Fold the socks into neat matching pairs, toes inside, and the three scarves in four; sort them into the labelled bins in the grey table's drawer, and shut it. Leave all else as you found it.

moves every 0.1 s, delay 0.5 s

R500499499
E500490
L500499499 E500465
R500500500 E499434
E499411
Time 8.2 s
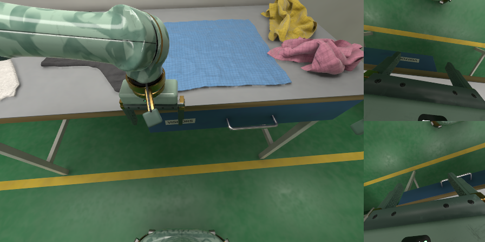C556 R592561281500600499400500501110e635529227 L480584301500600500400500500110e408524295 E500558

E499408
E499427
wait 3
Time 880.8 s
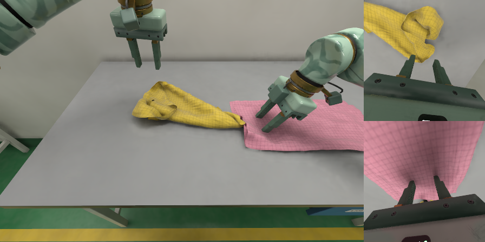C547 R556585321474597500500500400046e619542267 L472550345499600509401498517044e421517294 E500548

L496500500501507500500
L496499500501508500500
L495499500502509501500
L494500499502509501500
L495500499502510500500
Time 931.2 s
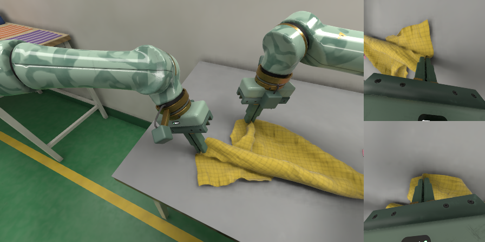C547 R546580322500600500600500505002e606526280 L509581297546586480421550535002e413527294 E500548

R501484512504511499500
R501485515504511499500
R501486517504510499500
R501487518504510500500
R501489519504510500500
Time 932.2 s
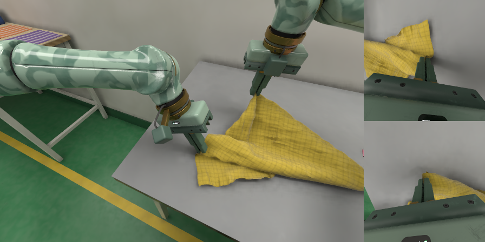C547 R547563334503599510597500476002e601518282 L509581297546586480421550535002e413527294 E500548

R500497508502503500500
hold
hold
hold
hold
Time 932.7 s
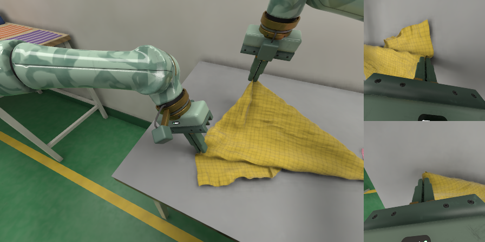C547 R548559344507599515592500462002e595516285 L509581297546586480421550535002e413527294 E500548

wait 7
R500500500501500503500
R499500500502500506500
R499500499503500508500
R499500500503499509500
R499499500503499510500
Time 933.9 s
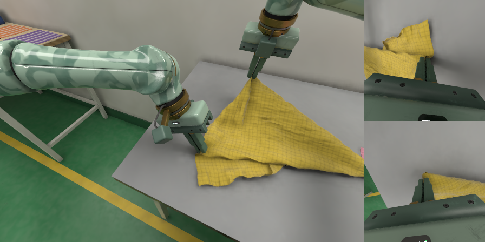C547 R548559345507598516592500460002e595516285 L509581297546586480421550535002e413527294 E500548

R499499500504499511500
R499500500504499511500
R499500500504499512500
R499499500505500513500
R499499500505499513500
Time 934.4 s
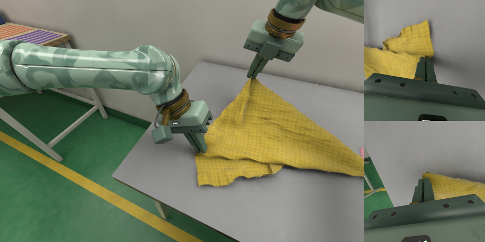C547 R547559346492597521591516462002e601521282 L509581297546586480421550535002e413527294 E500548

R499499500504499513500
R499499500504499512500
R500499500504499512500
R500498500505499512500
R499498500504499512500
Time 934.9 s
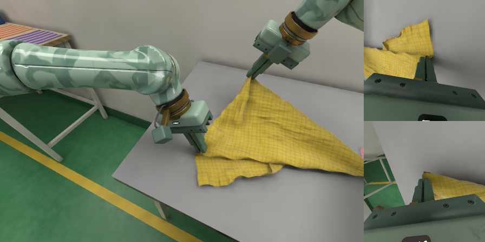C547 R547560346469591528585540466002e609530277 L509581297546586480421550535002e413527294 E500548

R499499500504499511500
R500499500504499510500
R500499500503500509500
R500499500503500508500
R499499500503499507500
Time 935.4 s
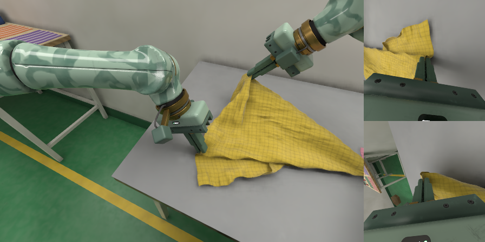C547 R546560346449579533574561471002e615538272 L509581297546586480421550535002e413527294 E500548

hold
hold
hold
R500499499
hold
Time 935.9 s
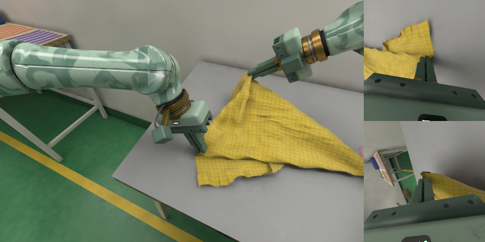C547 R546560346436567537563573476002e619544267 L509581297546586480421550535002e413527294 E500548

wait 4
R501502499
R503505498
R504507497
R505507497
R506507497500501501500
R507508496
R508508495500500500500
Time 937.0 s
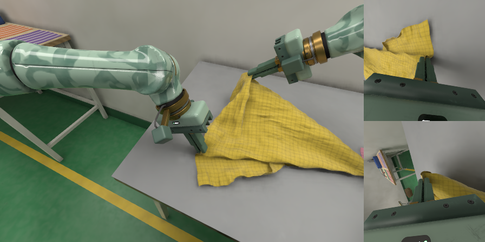C547 R546560346435567537563574476002e619545266 L509581297546586480421550535002e413527294 E500548

R509507495500500499500
R510507495
R511507495500500499500
R512507494499500499500
R512506494499500499500
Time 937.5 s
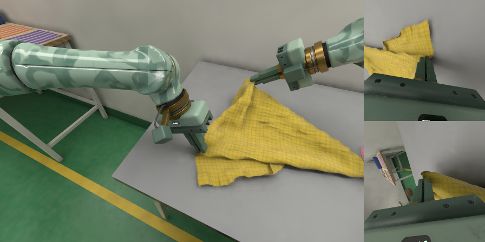C547 R549565345435566537562575476002e622546263 L509581297546586480421550535002e413527294 E500548

R512506494
R513506494500500498500
R513506493499500498500
R512506493499500497500
R511505494499500497500
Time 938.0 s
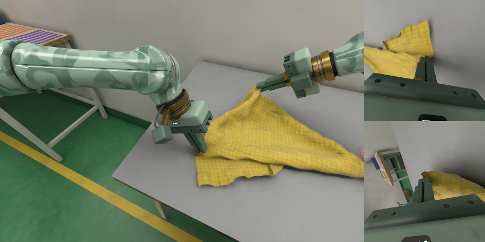C547 R555569342436568537563573475002e624547258 L509581297546586480421550535002e413527294 E500548

R511505494498500497500
R511505494498500497500
R510504494499500497500
R509504494499500497500
R509504495499500497500
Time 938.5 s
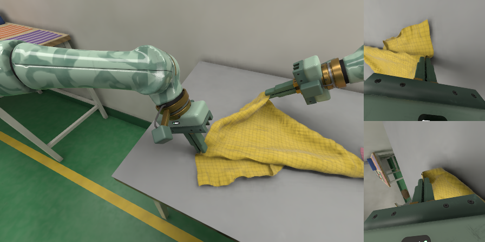C547 R562573339439571536566570474002e627546253 L509581297546586480421550535002e413527294 E500548

R508503496499500498500
R506502496499500498500
R503501497
hold
hold
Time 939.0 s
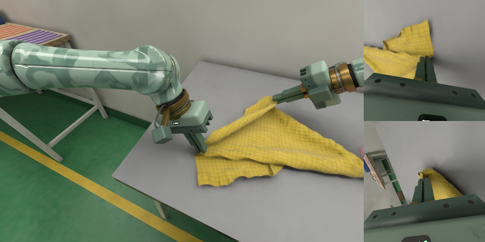C547 R568576336443575534570566472002e628545250 L509581297546586480421550535002e413527294 E500548

R500499500500500500512
hold
hold
hold
hold
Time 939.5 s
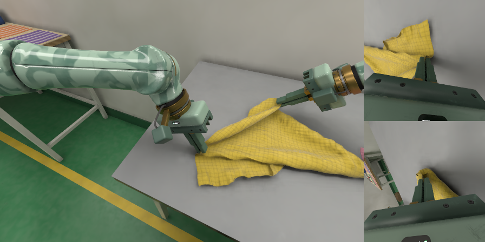C547 R570577335445576533571564472002e629545249 L509581297546586480421550535002e413527294 E500548

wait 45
R500499499500500500506
hold
hold
hold
hold
hold
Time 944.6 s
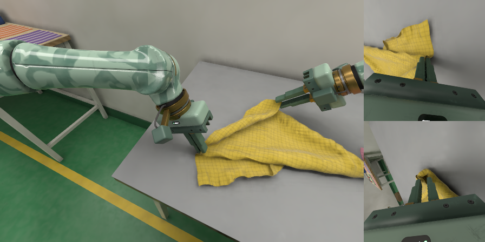C547 R570577335445576533571564471018e629545250 L509581297546586480421550535002e413527294 E500548

hold
hold
R504495497
R509489494500500500507
R511486493
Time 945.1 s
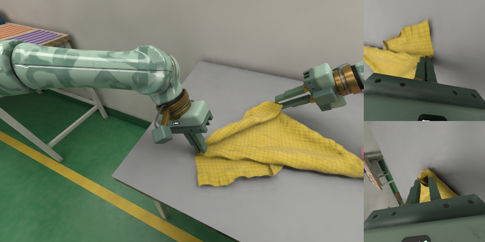C547 R570577335445576533571564471020e629545249 L509581297546586480421550535002e413527294 E500548

R511486493500500500506
R508486494500499499500
R504487495500498497500
R502489496499497493500
R500491497499495490504
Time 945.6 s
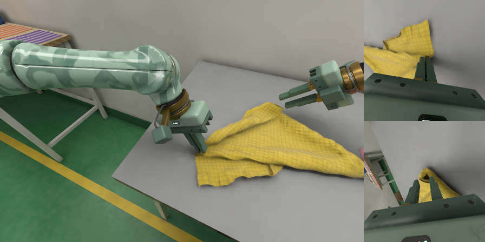C547 R574573333445576533571564471027e630543247 L509581297546586480421550535002e413527294 E500548

R498491497498494489500
R497491497498493489500
R496492497498493488500
R494493498498494488505
R492493499498494489500
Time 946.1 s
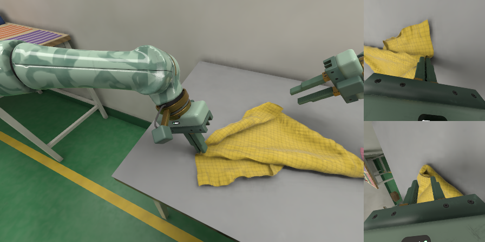C547 R576567331451582530578557474034e630541248 L509581297546586480421550535002e413527294 E500548

R490494500498494489500
R488495502499495490500
R486496503499495490503
R485497503498495491500
R485498503498495492500
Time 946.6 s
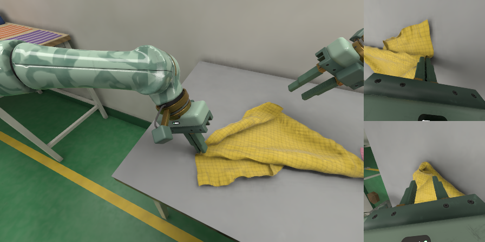C547 R574563330467592522591537483039e625536257 L509581297546586480421550535002e413527294 E500548

R485499503499496493500
R486499503500497494500
R492499502500498496500
hold
R500500499
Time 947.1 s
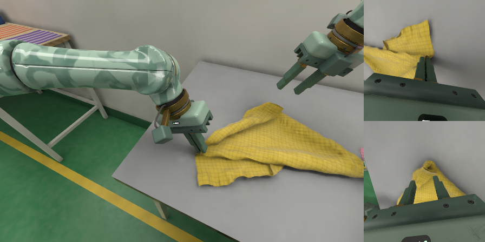C547 R566561332482597516598519491042e618531268 L509581297546586480421550535002e413527294 E500548

hold
hold
hold
R499499500499504500500
R497499500498507500500
